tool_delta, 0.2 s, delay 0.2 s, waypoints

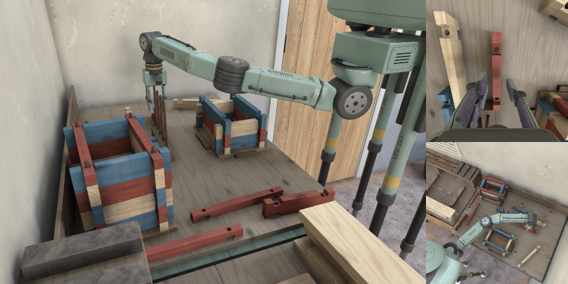R -215 437 1114, 0 100 1, 94 0 35, 38. Base. Camera 1340, 1 47 88, 100 -1 0

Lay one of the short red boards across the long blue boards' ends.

R499499535500500500500 B500500500
